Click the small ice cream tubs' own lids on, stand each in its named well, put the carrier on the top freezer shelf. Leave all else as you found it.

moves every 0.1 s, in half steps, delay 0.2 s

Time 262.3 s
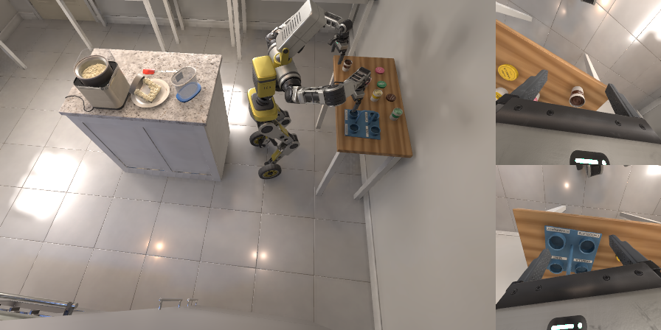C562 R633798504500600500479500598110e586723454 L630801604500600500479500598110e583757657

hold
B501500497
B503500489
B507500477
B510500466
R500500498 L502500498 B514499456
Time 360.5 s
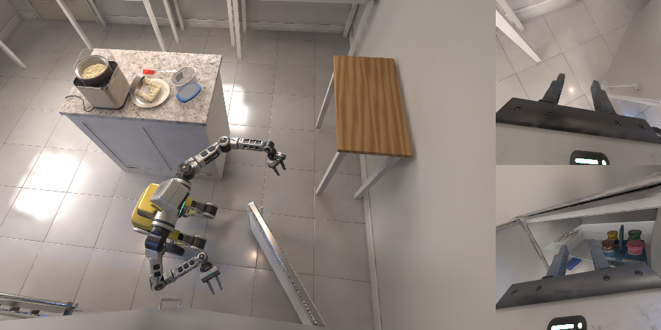C562 R437919262548500412412500452040e347914275 L538890439540582459428500431050e446855475

hold
hold
B498500495
B496500487
B493500477
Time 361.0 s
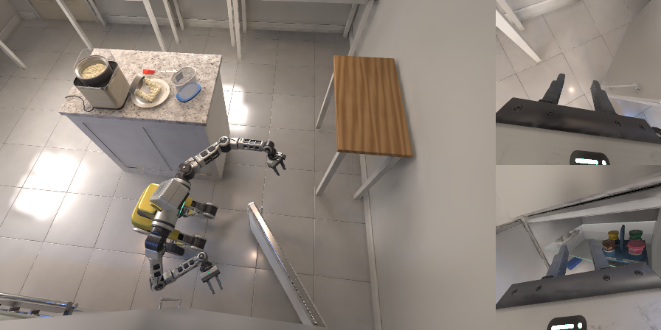C562 R437919262548500412412500452040e347913275 L538890439540582459428500431050e446855475

L500500498 B490500467
B487501459
L500500498 B485501451
R498498500 L502500498 B483501444
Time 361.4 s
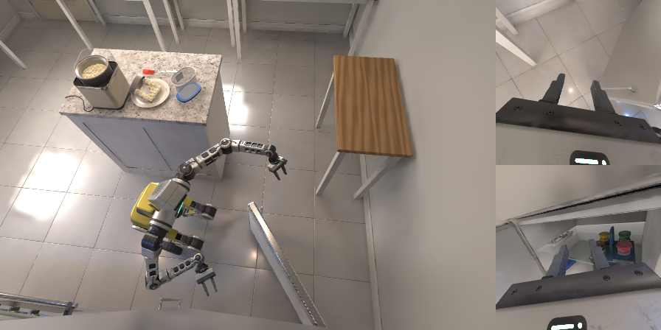C562 R426919258542500409409500458040e338913277 L539890428537582456424500435050e450855470

R498500498 B481501437
B479501432
L500500500 B478501427
B477502423
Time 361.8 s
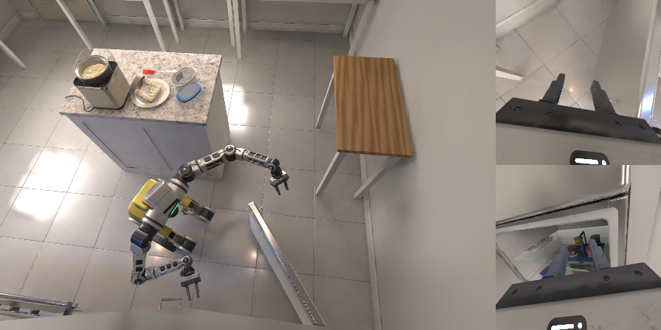C562 R398918251526500404404500474040e314913285 L539890400529582450414500449050e457855456

B476502421
L500500500 B476502420
R498500500500502500500 B476502420
B476502421
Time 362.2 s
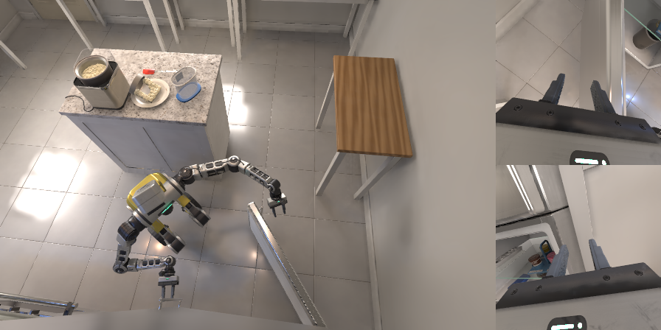C562 R359918250504500400400500496040e285913302 L530890362517582445405500470050e463855436

B476501423
B478501426
R502500500 B479502431
B481502436
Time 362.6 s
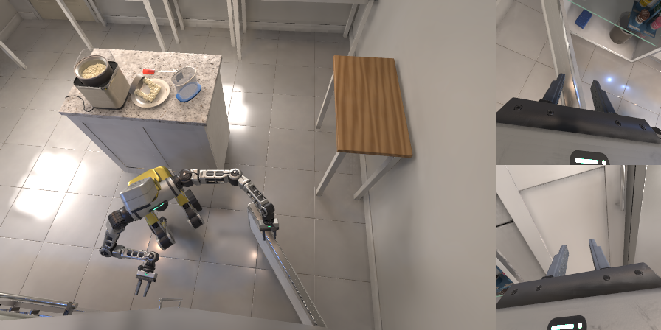C562 R318918258479500402402500521040e259913327 L511890326503582443400500494050e464855414

B482501443
L500500502 B485500450
B487500458
R502500500 B490500466
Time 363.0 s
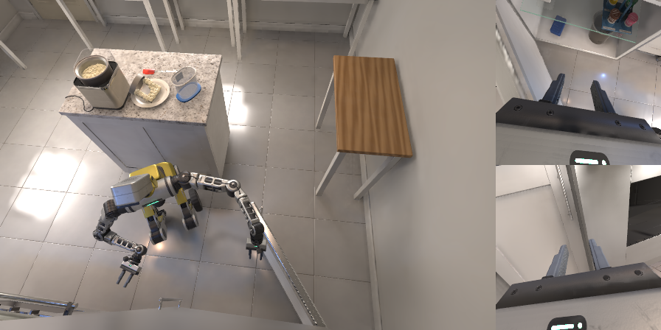C562 R287919272460500408408500540040e243913351 L490890301492582443401500514050e461855396

B493500475
L502500500 B496500485
R502500498500498500500 L502500502 B498500494
hold
